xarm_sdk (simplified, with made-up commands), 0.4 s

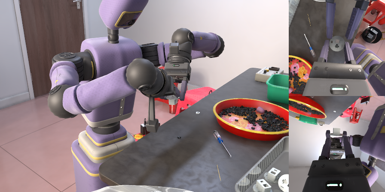R 409 -1 894, -38 75 -54, -77 -58 -27, 32. L 396 27 879, 41 -48 -77, -83 -54 -10, 38. Camera 908 -423 1152, -76 52 -38, 56 83 1
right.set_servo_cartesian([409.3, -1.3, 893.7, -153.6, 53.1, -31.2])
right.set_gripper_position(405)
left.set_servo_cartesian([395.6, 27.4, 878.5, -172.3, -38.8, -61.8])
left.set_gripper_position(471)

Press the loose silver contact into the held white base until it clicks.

right.set_servo_cartesian([417.8, -18.4, 888.0, -121.9, 34.1, 3.2])
right.set_gripper_position(431)
left.set_servo_cartesian([395.8, 27.3, 878.4, -172.3, -38.8, -61.8])
left.set_gripper_position(350)
